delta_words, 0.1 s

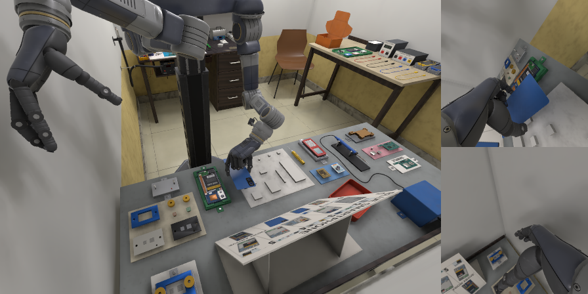R -216 183 261, 54 82 -21, -55 15 -82, 96, tips 15 -12 123, 21 106 124, 4 106 125, -13 107 122, -28 104 102. L 74 586 496, -1 93 -37, 94 13 31, 48, tips 15 -4 124, 15 -89 126, 6 -45 67, -10 -41 59, -22 -41 54. Base. Camera 654, 0 68 73, 100 -1 0

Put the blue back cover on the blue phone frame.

R right 0 L left 51 down 5 near 12 tipaway 1 close 16t500493500i500507500m500500500r500500500l500500500 B500500500
